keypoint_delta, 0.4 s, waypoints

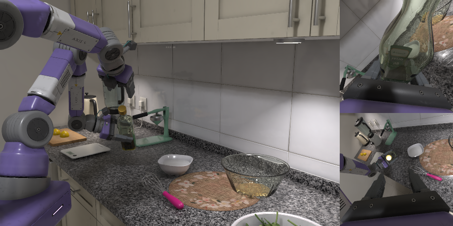R -159 127 1040, 3 62 78, 92 30 -26, 64. L -172 344 1333, 90 30 32, 2 70 -71, 66. Camera 1441, 0 19 98, 100 1 0

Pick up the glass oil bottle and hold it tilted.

R484521598494515488490521480 L499500499500492507500506493
